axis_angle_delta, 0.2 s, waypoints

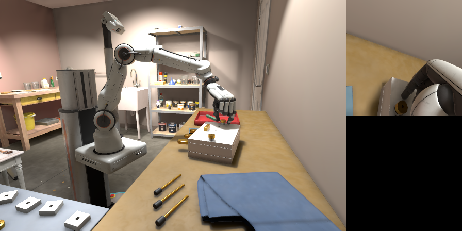R 606 322 113, -1 -2 -100, 97 -24 -1, 26, tips 21 34 176, 22 100 178, 9 62 105, -14 57 93, -30 56 84. Base. Camera 931 -649 385, -54 81 -24, 84 55 -2

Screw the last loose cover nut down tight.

position: 0.0 0.1 0.1; rotation: 0.06 -0.03 1.00 17.6; gripper: 2.6; thumb: 0.0 0.0 0.0; index: 0.0 -0.1 0.0; middle: 0.0 0.0 0.0; ring: 0.0 0.0 0.0; little: 0.1 0.0 0.0
base: 0.0 0.0 0.0
